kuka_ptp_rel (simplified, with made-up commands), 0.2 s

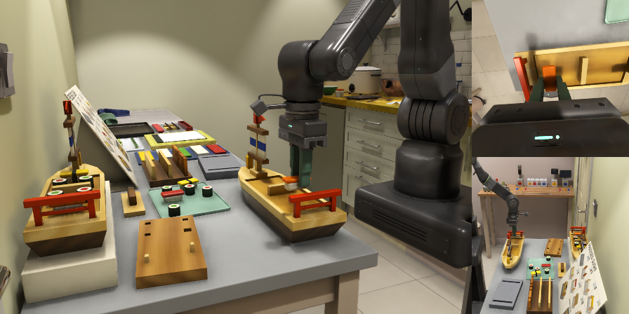R joints -101 24 109 -1 47 17, 59 368 109, 1 1 -100, 99 -11 1, 24. Torso joints 480. Base. Camera -535 784 337, 88 -41 -25, -43 -90 -3

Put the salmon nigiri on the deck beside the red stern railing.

PTP_REL {A1 -1.30, A2 0.43, A3 1.19, A4 -0.02, A5 -1.63, A6 1.32}
GRIP(23.1)
